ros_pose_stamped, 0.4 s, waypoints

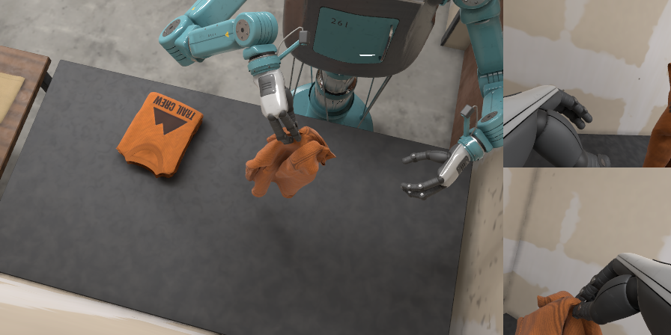R 509 -99 559, 38 50 -78, 90 2 45, 0, tips 15 38 126, 21 52 126, 4 52 127. L 481 176 378, 12 -87 -48, -99 -4 -16, 52, tips 15 -13 124, 21 -81 125, 4 -81 125. Base. Camera 901 -85 1528, -30 -8 -95, -21 98 -2
right_pose: {position: {x: 0.5086, y: -0.0989, z: 0.5588}, orientation: {x: -0.616, y: -0.713, z: -0.332, w: 0.024}}
right_gripper: {position: 0.0000}
right_thumb: {thumb_x: 0.0149, thumb_y: 0.0377, thumb_z: 0.1257}
right_index: {index_x: 0.0212, index_y: 0.0523, index_z: 0.1263}
right_middle: {middle_x: 0.0040, middle_y: 0.0525, middle_z: 0.1265}
left_pose: {position: {x: 0.4814, y: 0.1760, z: 0.3781}, orientation: {x: 0.592, y: -0.624, z: 0.413, w: 0.298}}
left_gripper: {position: 0.0522}
left_thumb: {thumb_x: 0.0152, thumb_y: -0.0133, thumb_z: 0.1241}
left_index: {index_x: 0.0208, index_y: -0.0805, index_z: 0.1252}
left_middle: {middle_x: 0.0039, middle_y: -0.0806, middle_z: 0.1249}
base: {forward: 0.0000, left: 0.0000, turn_left: 0.000}

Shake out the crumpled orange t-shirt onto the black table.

right_pose: {position: {x: 0.5090, y: -0.1030, z: 0.5762}, orientation: {x: -0.636, y: -0.704, z: -0.307, w: -0.078}}
right_thumb: {thumb_x: 0.0201, thumb_y: 0.0802, thumb_z: 0.1030}
right_index: {index_x: 0.0182, index_y: 0.0239, index_z: 0.1114}
right_middle: {middle_x: 0.0047, middle_y: 0.0366, middle_z: 0.1177}
left_pose: {position: {x: 0.4860, y: 0.1502, z: 0.3242}, orientation: {x: 0.579, y: -0.558, z: 0.448, w: 0.390}}
left_gripper: {position: 0.0524}
left_thumb: {thumb_x: 0.0152, thumb_y: -0.0135, thumb_z: 0.1241}
left_index: {index_x: 0.0208, index_y: -0.0804, index_z: 0.1253}
left_middle: {middle_x: 0.0044, middle_y: -0.0814, middle_z: 0.1251}
